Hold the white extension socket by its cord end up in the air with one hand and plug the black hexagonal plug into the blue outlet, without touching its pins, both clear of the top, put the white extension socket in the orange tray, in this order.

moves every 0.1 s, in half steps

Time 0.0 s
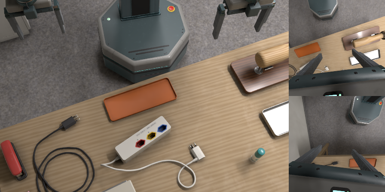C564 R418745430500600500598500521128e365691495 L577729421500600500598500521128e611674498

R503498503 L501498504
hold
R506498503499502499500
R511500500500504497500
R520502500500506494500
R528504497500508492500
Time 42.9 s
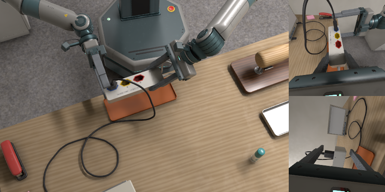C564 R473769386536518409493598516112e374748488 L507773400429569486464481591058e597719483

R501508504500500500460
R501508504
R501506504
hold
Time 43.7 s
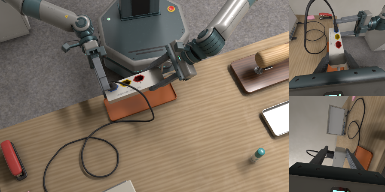C564 R473771386536518408494598516074e374750489 L507773400428568486464481591058e598720483

R503496503500500500460
R503496503500500500460
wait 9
R501500504
R503504506
hold
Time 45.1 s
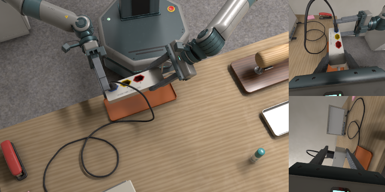C564 R473771386536517408495598517074e374750489 L507773400429569486464481591058e598719483

R503502503500500503500
R503500503
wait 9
R503504506
R503508506
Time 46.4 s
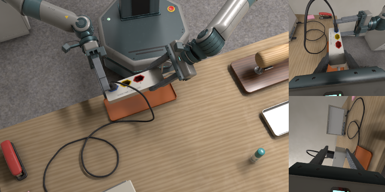C564 R473771386536517408495598517074e374750489 L507773400429569486464481591058e597719483

hold
R501504504500500503460
R501502504500498503460
R503500503500498503460
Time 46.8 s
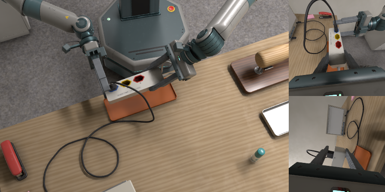C564 R473772386536517408495598517071e374751489 L507773400429569486464481591058e597719483

hold
hold
hold
hold
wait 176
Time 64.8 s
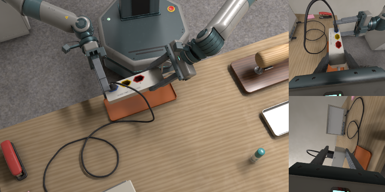C564 R473772386536518408495598517071e374751489 L507773400430570486464482591058e597719483

R501502504500500503530
hold
hold
R501496504499500501500
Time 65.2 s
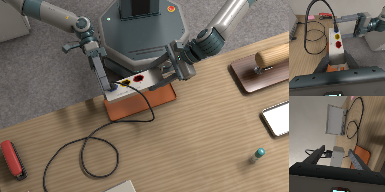C564 R473773386536518409494598517101e374751489 L507773400429569486464481591058e597719483

R499496504
R490496507
R475494512 L503498503499500501500
R451492522501498501500 L506508503493500502500
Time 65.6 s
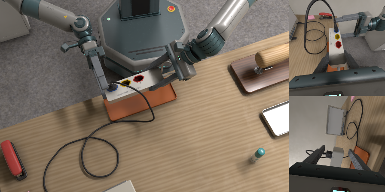C564 R470772387536518408494598517101e373750490 L507773400429569486464482592058e597719483

R431492534506496500500 L509522506486500500500
R419492547516494501500 L514546508477500500500
R420494559524490501500 L519566510473500499500e538540515
R426500565531486502500e430408561 L519582510475500500500
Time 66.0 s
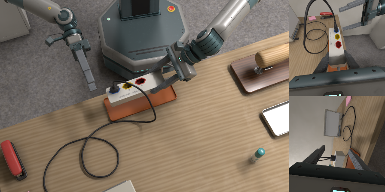C564 R458772394539526412492596525101e362742499 L509781400429567478464493593058e603723485

R439510566537482502500 L516586507480500500500
R456522563541482501500 L511578505486500500500
R471534558544482501500 L507568504
R484542554544480501500 L504552504
